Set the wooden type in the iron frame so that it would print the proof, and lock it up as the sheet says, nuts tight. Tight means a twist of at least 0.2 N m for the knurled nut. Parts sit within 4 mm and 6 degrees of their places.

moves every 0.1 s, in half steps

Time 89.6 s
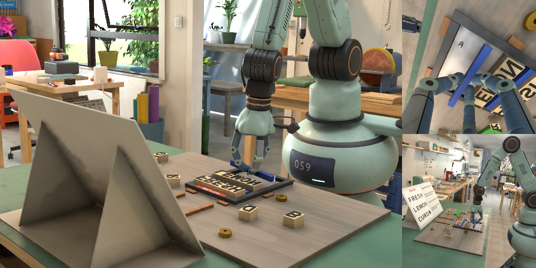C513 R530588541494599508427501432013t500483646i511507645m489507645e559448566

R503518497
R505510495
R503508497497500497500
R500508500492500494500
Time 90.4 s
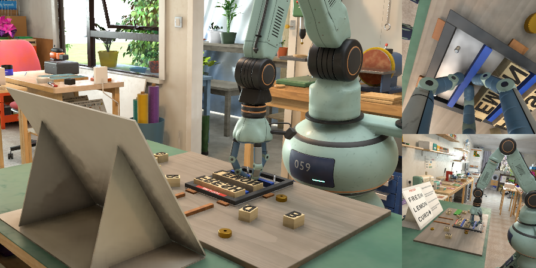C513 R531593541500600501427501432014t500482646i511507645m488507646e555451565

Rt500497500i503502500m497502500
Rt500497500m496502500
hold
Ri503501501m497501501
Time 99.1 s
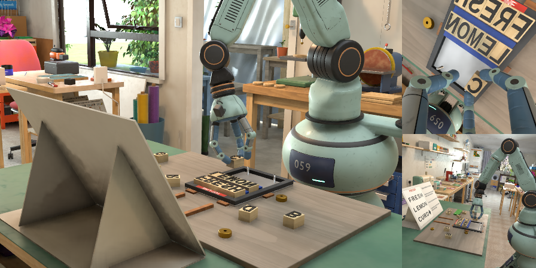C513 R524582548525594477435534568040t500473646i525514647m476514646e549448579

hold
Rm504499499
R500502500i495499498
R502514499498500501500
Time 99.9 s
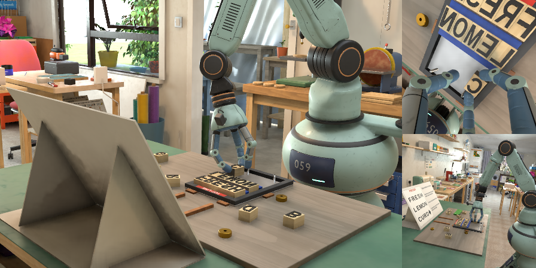C513 R524588548525593474434535566039t500473646i524514646m476513646e545451578

R497512503
R497506503m505500499
R497504503t500495500i500502499m500502499
Ri501502499m500503499
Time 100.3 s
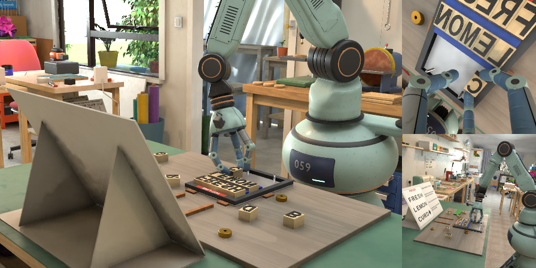C513 R523590548525593474434535566040t500472647i524514646m476514646e543452577

R502500499i501503500m499503500
Rt500498500i501502500m499503500
Ri501502500m498502500
Ri502501500m498501500
Rm498500500
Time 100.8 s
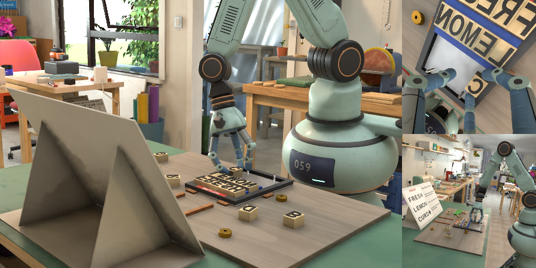C513 R524590548525594474434535566048t500468647i527517646m473517646e543452577

Ri502499501
R499494498m499499501
R499486498t500498500i502500501m498500501
R500472500
R498462501500502500500
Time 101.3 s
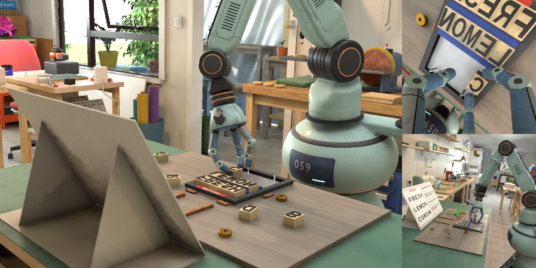C513 R523586548524594474434535566051t500466647i529517647m471517647e546450578

R484466496502514501500
R462472489507526504500
R426478480510536506500
R397480472512544507500
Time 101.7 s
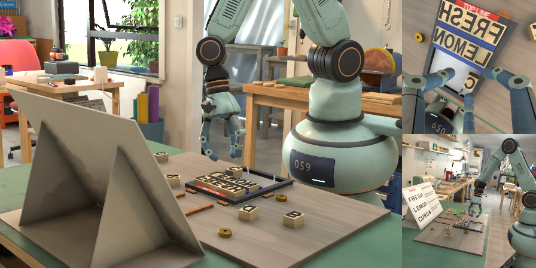C513 R514580546517595475446530578052t500466647i529517647m471517647e549448580

R384484467514548507500
R381488465514548507500
R384494467514548505500
R382496467516548504500
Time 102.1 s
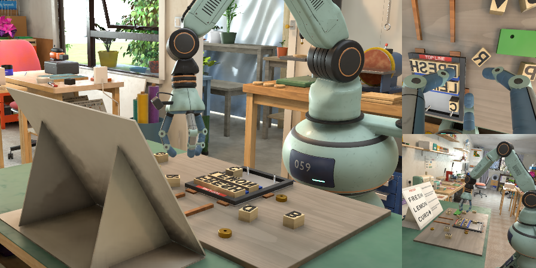C513 R488577538505598482477519595052t500466647i529517647m471517647e541454575

R382500467515548502500
R381502465515548502500
R379508466515548500500
R388514468514546498500
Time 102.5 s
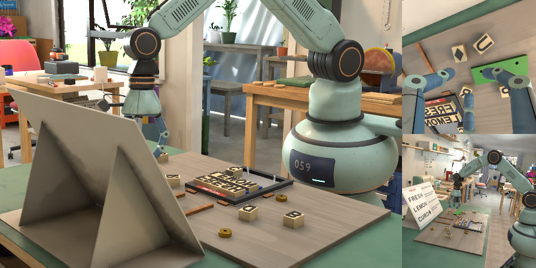C513 R462578531501600493513507599052t500466647i529517647m471517647e528470568

R415518477512540499500
R446520485510530499500
R475512492504518501500
hold
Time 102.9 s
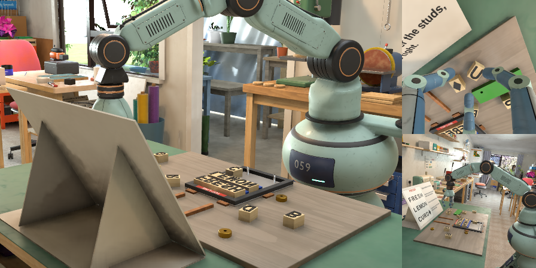C513 R449581527501600501535499594052t500466647i529517647m471517647e520486563

hold
hold
R499518502
R497534505
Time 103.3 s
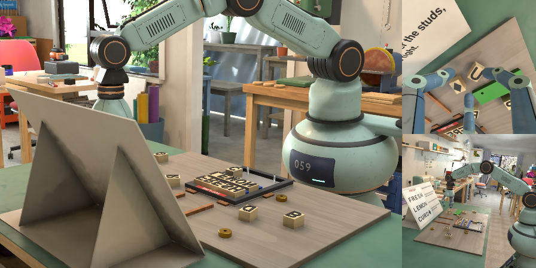C513 R449583527500600500536500593052t500466647i529517647m471517647e520486563

R497540505
R499540504
R501532502
R500520500t500505500i495497500m505497500
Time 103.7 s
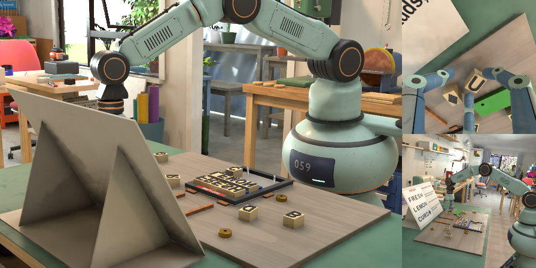C513 R448590528501600500536499593052t500466647i529517647m471517647e518490563

R500510500
R500504500t500505500
Ri497498499m503498499
R500498500t500503499i495497498m505497498
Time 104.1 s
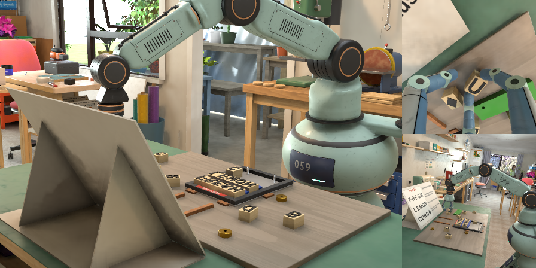C513 R448592528501600500536500593042t500471647i525514647m475514647e518491563

R500492500t500501500i499500499m501500499
R500484500t500501500i499500500m501500500
R500470500i499501500
R504456501502498499500m502500500
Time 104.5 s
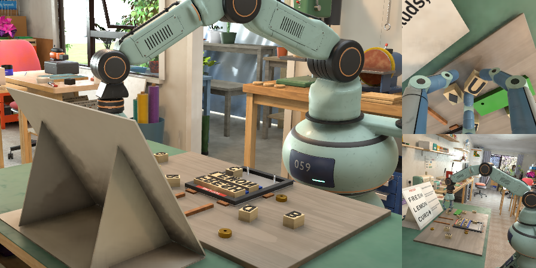C513 R448589528500600500536500593041t500472646i525514647m475514647e519489563

R519460503502486499500i498500500
R543472505500474500500
R580478512500464500500i497500500
R612480518500456500500m503500499
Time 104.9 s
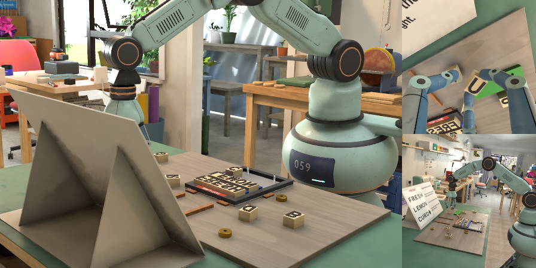C513 R455582529500600501522499597041t500472646i525514647m475514647e525476565

R627484520499454498500
R627490520501454498500i497500499m503500500
R625496520501452498500m503500500
R627498520501452498500
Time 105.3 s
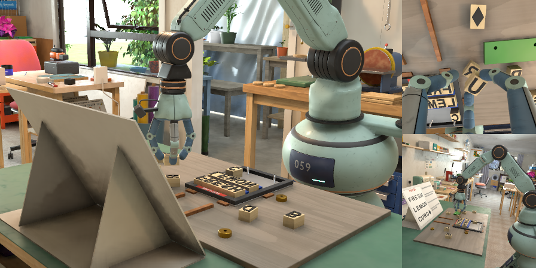C513 R486579535500600501482499598040t500472646i524514647m475514647e541458568

R627500520499454498500
R629502519499454498500i497499499
R625508518501454498500
R619514518501454498500i496499499m504499499
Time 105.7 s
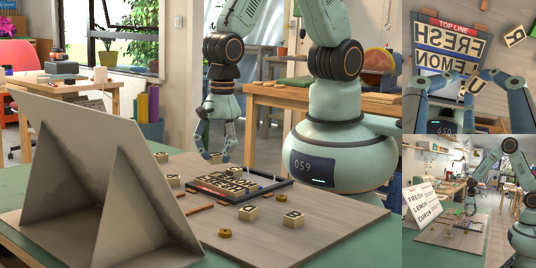C513 R515580540500600501448499586040t500472646i524514647m475514647e555447572

R591518515501460498500
R558518509499470498500
R526512503499484498500m504499498
R506504500
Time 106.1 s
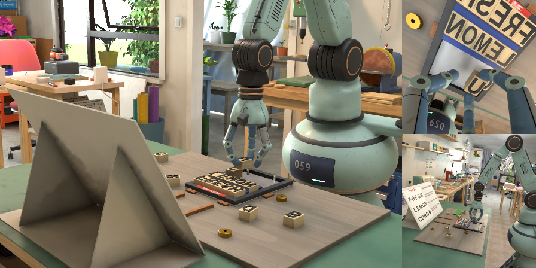C513 R529583542500600501430500571040t500472646i524514647m476514647e560445572

hold
hold
R500514500498498501500i496499498m504500499
R501528502496498501500
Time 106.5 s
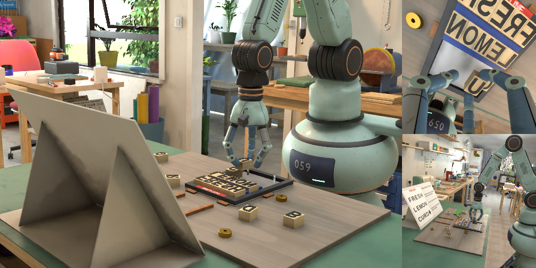C513 R529584542500600500430500571040t500472646i524514647m476514646e559446571

R501530502
R500526500m505500499
R498518501
R497512503
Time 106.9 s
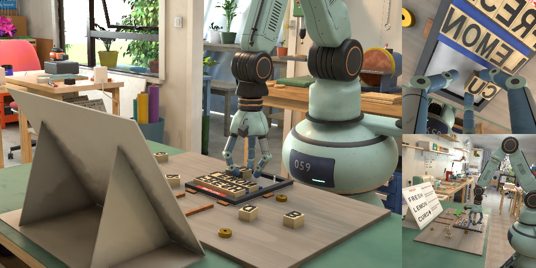C513 R529590543500600499429501571040t500472646i524513646m476514646e556448568

R495506503i495500499
R497504503t500495500i500503500m500502499
Rm499502499
R502500499i501503500
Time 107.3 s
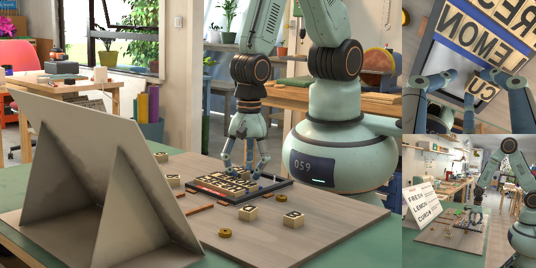C513 R528591543500600499429501571044t500469646i525515646m475515646e555449568

Ri501502500m499502500
Rm498501500
Ri502500500m498501501
Rm498500501
hold
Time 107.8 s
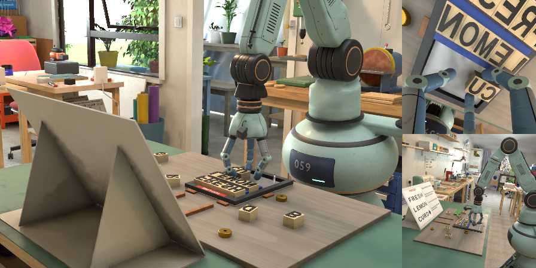C513 R528591543500600499429501571048t500468646i527517646m473517646e555449568

R499494498
R499486498t500498500i503501500m498501500
R500472500
R498462501
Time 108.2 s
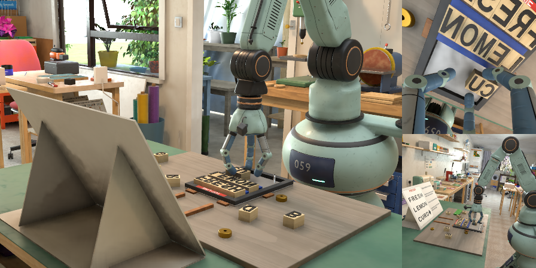C513 R528589543500600499429501571050t500467646i528517646m472517647e557447570

R485466498500512500500m499500500
R465476493500524500500
R431478483502534499500
R403480478502540499500
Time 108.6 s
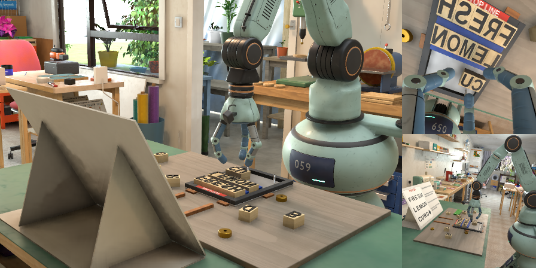C513 R520581541500600499442501581053t500466646i530518646m470517647e557446572

R390486476502542499500
R388492476500544500500
R388498476500544500500
R394504476500542500500
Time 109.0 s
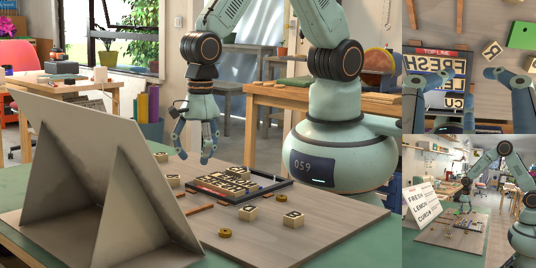C513 R496579535501600500472500596053t500466646i530518646m470517647e546454569

R423510481500536500500
R449514489501530502500
R478510495501516502500
hold
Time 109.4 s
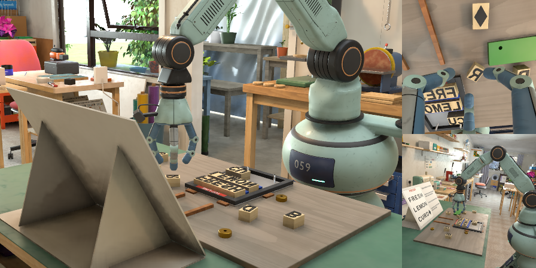C513 R484581532501600501492499600053t500466646i530518646m470517647e538461566

hold
hold
hold
R498514501
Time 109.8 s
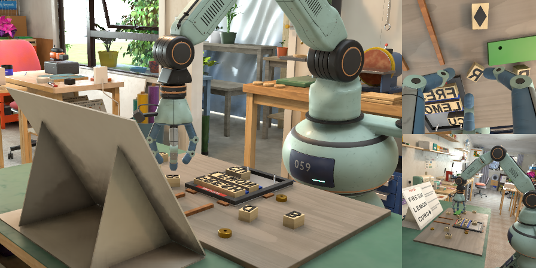C513 R484581532501600501493500600053t500466646i530518646m470517647e538461566

R499530502
R499540502
R498538501501500502500
R498532501
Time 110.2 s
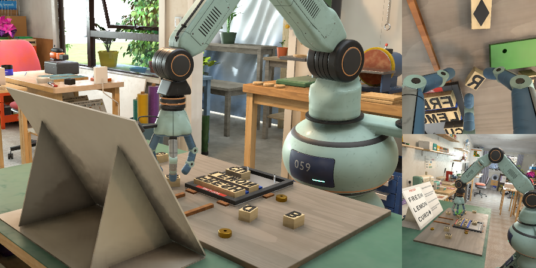C513 R483589532501600501493499600053t500466646i530518646m470517647e535465564

R500520500t500505500i496498500m504497500
R500510500
Ri496498500m505497500
Rt500503500i496497500
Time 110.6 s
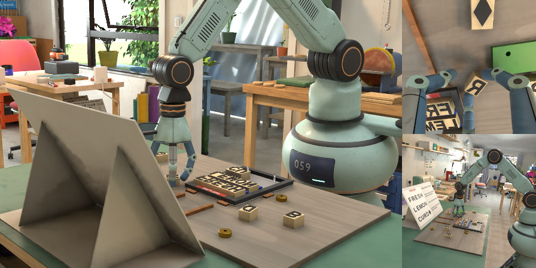C513 R483592532500600501493499600045t500470646i527516646m474515647e534466564

Ri497498499m504498499
Rt500503499i496497499m504498498
Rt500503499i496498499m505498498
R500492500
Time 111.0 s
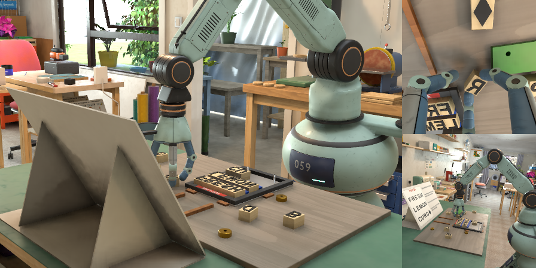C513 R483592532500600501493499600040t500473646i525514646m476513646e534466564

R500484500
R500468500t500501500
R504458501500498500500
R519462503500488500500
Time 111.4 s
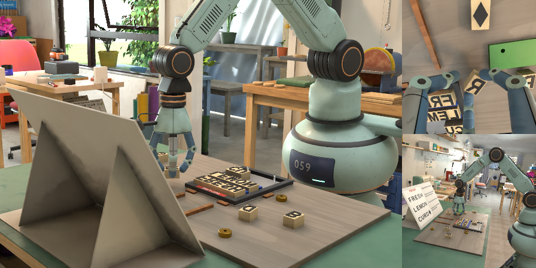C513 R483585532500600501492499600038t500475645i525513646m476513646e537463565

R542474503500478500500t500498501i499501500m500501501
R576478505500468500500
R607482507499460498500i498501501
R620490509501456498500
